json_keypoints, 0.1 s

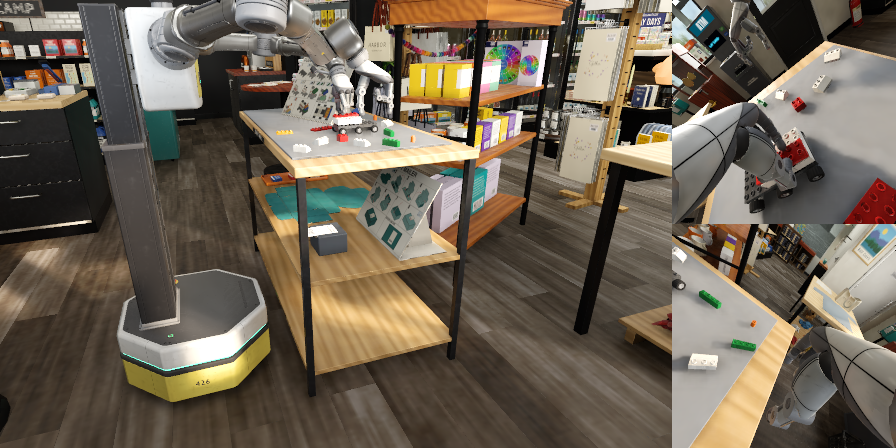R 613 -337 990, 0 1 -100, 100 0 0, 50, tips 11 6 133, 17 96 135, 7 47 80, -11 44 71. L 642 52 929, 2 -1 -100, -5 100 -1, 6, tips 17 -35 122, 18 -66 123, 7 -49 68, -11 -46 61. Base. Camera 85 -1538 1167, 29 88 -38, 95 -32 -2
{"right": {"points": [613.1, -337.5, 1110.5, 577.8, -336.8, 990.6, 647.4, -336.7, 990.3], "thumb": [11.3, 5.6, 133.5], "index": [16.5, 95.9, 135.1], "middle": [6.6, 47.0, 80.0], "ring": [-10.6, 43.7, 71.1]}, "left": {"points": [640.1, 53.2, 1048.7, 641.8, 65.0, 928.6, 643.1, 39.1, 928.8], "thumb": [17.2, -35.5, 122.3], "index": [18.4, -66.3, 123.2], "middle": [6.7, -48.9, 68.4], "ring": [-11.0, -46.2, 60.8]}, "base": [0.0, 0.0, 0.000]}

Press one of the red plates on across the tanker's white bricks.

{"right": {"points": [613.5, -337.4, 1110.4, 578.4, -336.9, 990.6, 647.5, -336.8, 990.3], "thumb": [11.7, 5.3, 133.4], "index": [16.6, 96.4, 135.0], "middle": [6.6, 47.0, 79.7], "ring": [-10.6, 43.8, 70.9]}, "left": {"points": [640.0, 53.2, 1048.2, 641.5, 64.0, 928.1, 642.7, 40.4, 928.3], "middle": [6.7, -47.8, 70.0], "ring": [-10.9, -46.2, 61.1]}, "base": [0.0, 0.2, 0.000]}
